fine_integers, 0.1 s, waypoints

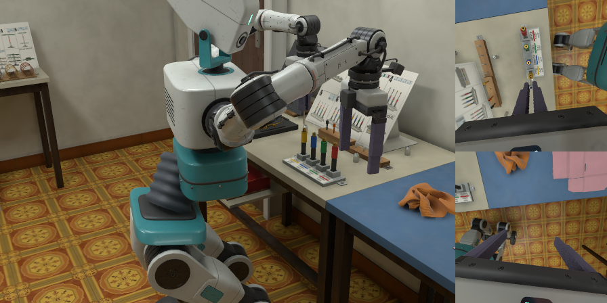R 306 -404 243, 0 0 -100, 0 -100 0, 128. L 385 115 196, -1 0 -100, -97 -25 0, 10. Base. Camera -241 -1393 718, 22 90 -39, 97 -24 -2
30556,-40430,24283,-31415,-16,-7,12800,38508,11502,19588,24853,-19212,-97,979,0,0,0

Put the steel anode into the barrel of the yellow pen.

30680,-40414,24237,-31411,-15,0,12800,38697,11014,18891,24845,-19190,3,0,-13,2,-1
